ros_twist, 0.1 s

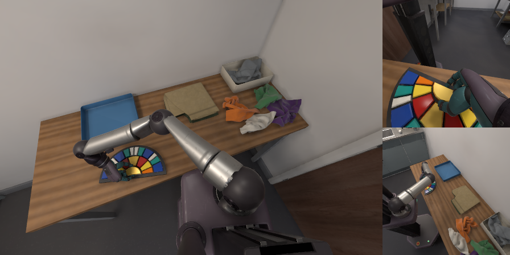R 216 438 30, 27 -49 -83, -96 -17 -22, 22, tips 15 21 124, 15 71 125, 6 45 63, -10 42 56, -22 42 51. Base. Camera 8 152 804, 49 -4 -87, -7 -100 0

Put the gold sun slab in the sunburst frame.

twist: {linear: {x: 0.000, y: 0.000, z: 0.000}, angular: {x: -0.09, y: 0.00, z: -0.01}}
gripper: {position: 0.007}
thumb: {thumb_x: 0.000, thumb_y: 0.000, thumb_z: 0.000}
index: {index_x: 0.000, index_y: 0.000, index_z: 0.000}
middle: {middle_x: 0.000, middle_y: 0.000, middle_z: 0.000}
ring: {ring_x: 0.000, ring_y: 0.000, ring_z: 0.000}
little: {little_x: 0.000, little_y: 0.000, little_z: 0.000}
cmd_vel: {linear: {x: 0.000, y: 0.000}, angular: {z: 0.00}}
